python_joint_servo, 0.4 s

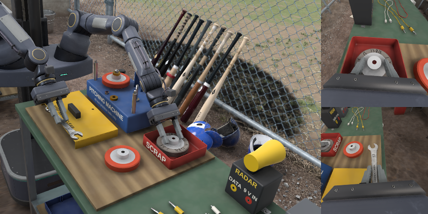R joints -1 46 11 92 70 -20 90, 675 -119 128, 74 11 -66, 14 -99 0, 17. L joints 5 75 5 39 -48 19 -156, 844 230 56, 76 2 -65, 2 -100 0, 56. Torso joints 437. Base. Camera 1578 -410 736, -69 53 -50, 55 83 11
right.servo_j([-0.013, 0.799, 0.190, 1.611, 1.228, -0.344, 1.570])
right.gripper.move(0.017)
left.servo_j([0.092, 1.306, 0.094, 0.676, -0.831, 0.332, -2.717])
left.gripper.move(0.056)
torso.move(0.437)
base.move(0.000, 0.000, 0.000)

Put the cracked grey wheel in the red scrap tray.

right.servo_j([-0.013, 0.798, 0.190, 1.612, 1.226, -0.344, 1.572])
right.gripper.move(0.000)
left.servo_j([0.086, 1.261, 0.117, 0.689, -0.823, 0.371, -2.737])
